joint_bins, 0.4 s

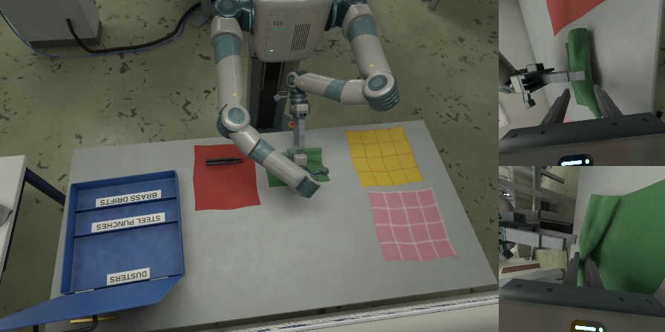R joints 80 7 -103 59 132 -106 -37, 503 -22 927, -82 1 -58, 58 0 -82, 14. L joints 96 1 -125 140 39 -104 56, 478 15 959, 74 0 -67, -67 0 -74, 60. Torso joints 753. Base. Camera 1103 -310 2045, -45 9 -89, 12 99 4

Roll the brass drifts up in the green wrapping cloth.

128 128 128 128 128 128 128 12 125 131 118 117 117 140 124 119 128 128 128 128
